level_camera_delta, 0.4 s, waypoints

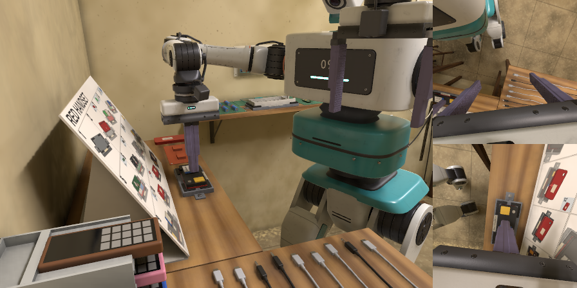R -68 311 709, 0 100 0, -96 0 -27, 0. L 259 139 520, 0 100 0, 62 0 -78, 128. Base. Camera 358, -1 34 94, 100 4 0

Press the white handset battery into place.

R488512529500500500500 L500500500 B500500500
